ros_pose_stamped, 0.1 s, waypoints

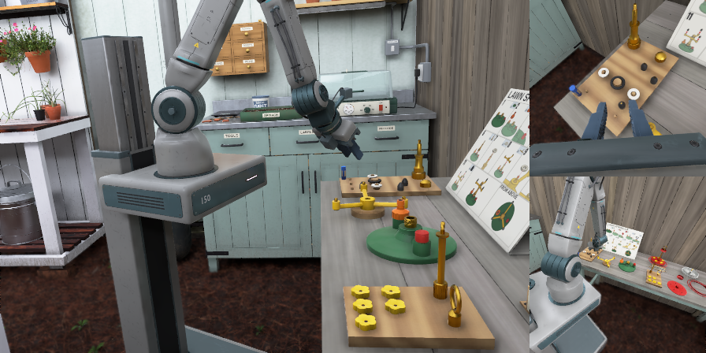R 411 266 122, 22 66 -72, 93 -36 -5, 31. Base. Camera 810 -814 365, -52 82 -25, 85 52 -7
pose: {position: {x: 0.4111, y: 0.2657, z: 0.1218}, orientation: {x: -0.771, y: -0.515, z: -0.295, w: 0.230}}
gripper: {position: 0.0307}
base: {forward: 0.0000, left: 0.0000, turn_left: 0.000}

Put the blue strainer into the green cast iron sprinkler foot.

pose: {position: {x: 0.3843, y: 0.2993, z: 0.1229}, orientation: {x: -0.735, y: -0.563, z: -0.277, w: 0.257}}
gripper: {position: 0.0315}
